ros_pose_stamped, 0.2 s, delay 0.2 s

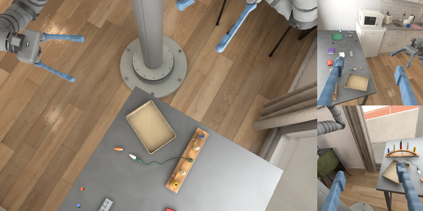R 379 -236 1106, 20 93 -32, 97 -23 -8, 124. L 409 136 1328, 53 -74 -41, -81 -58 1, 124. Camera 695 30 1826, -20 0 -98, 5 100 -1
right_pose: {position: {x: 0.3789, y: -0.2363, z: 1.1062}, orientation: {x: -0.653, y: -0.485, z: -0.436, w: 0.385}}
right_gripper: {position: 0.1240}
left_pose: {position: {x: 0.4091, y: 0.1359, z: 1.3277}, orientation: {x: 0.748, y: -0.382, z: 0.482, w: 0.250}}
left_gripper: {position: 0.1240}

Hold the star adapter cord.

right_pose: {position: {x: 0.4383, y: -0.1763, z: 1.0761}, orientation: {x: -0.688, y: -0.459, z: -0.442, w: 0.346}}
left_pose: {position: {x: 0.4755, y: 0.1509, z: 1.2514}, orientation: {x: 0.744, y: -0.420, z: 0.454, w: 0.254}}
left_gripper: {position: 0.0840}
